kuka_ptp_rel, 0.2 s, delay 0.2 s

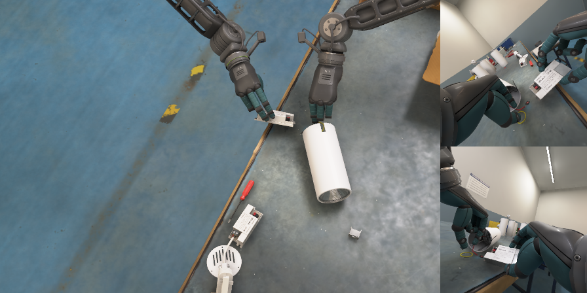R joints 39 13 -95 74 -73 -32 146, 479 166 43, 35 65 -67, 70 29 65, 34, tips 15 22 124, 23 71 125, 6 71 125, -10 43 56. L joints 29 63 -79 116 -14 -62 97, 443 284 40, 23 10 -97, -96 -14 -25, 5, tips 15 -32 124, 16 -61 126, 6 -44 73, -10 -40 66. Torso joints 409. Base. Camera 1242 498 1352, -42 -27 -87, -42 90 -8

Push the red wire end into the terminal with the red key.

R: GRIP(19.0)
L: PTP_REL {A1 -0.11, A2 1.53, A3 0.43, A4 -0.17, A5 1.04, A6 4.41, A7 1.14}
L: GRIP(5.8)
